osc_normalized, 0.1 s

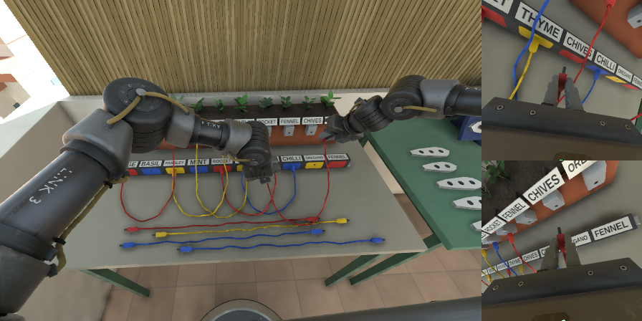R 646 -366 162, 52 18 -83, -18 -93 -31, 13. L 561 -132 88, 50 -24 -83, 7 -95 31, 13. Base. Camera 129 -8 649, 66 -6 -75, -10 -100 0

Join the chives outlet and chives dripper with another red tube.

[0.056, -0.003, -0.080, 0.009, -0.007, 0.061, 0.99, 0.025, -0.056, -0.081, -0.025, -0.005, -0.059, 0.99, 0.000, 0.000, 0.000]
